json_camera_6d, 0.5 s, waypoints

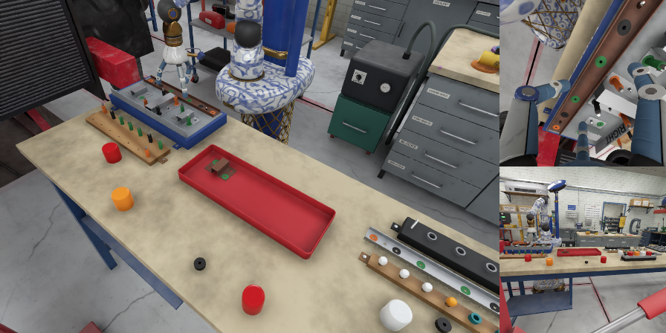R -262 -312 1073, -5 70 71, -60 55 -58, 112, tips 0 -30 145, 70 40 147, -70 41 147. Base. Camera 611, 5 -70 -71
{"arm": {"position": [-0.262, -0.312, 1.073], "rotation": [0.797, 0.455, -0.397, -0.602, 0.549, -0.580], "gripper": 0.112, "thumb": [0.000, -0.030, 0.145], "index": [0.070, 0.040, 0.147], "middle": [-0.070, 0.041, 0.147]}, "base": [0.000, 0.000, 0.000]}

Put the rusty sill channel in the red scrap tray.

{"arm": {"position": [-0.264, -0.291, 1.091], "rotation": [0.797, 0.458, -0.393, -0.601, 0.544, -0.585], "gripper": 0.112, "thumb": [0.000, -0.030, 0.145], "index": [0.069, 0.040, 0.147], "middle": [-0.070, 0.041, 0.147]}, "base": [0.000, 0.000, 0.000]}
